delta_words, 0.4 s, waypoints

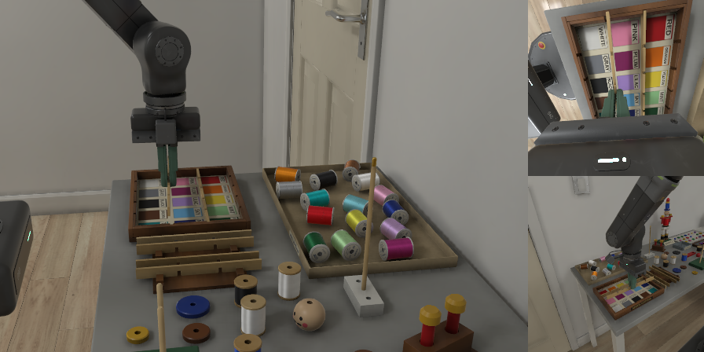R -159 413 997, 0 100 -1, 99 0 14, 3. Base. Camera 471, 0 38 93, 100 -1 0

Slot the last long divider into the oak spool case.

R left 1 down 12 away 4 ccw 2 close 3 B500500500
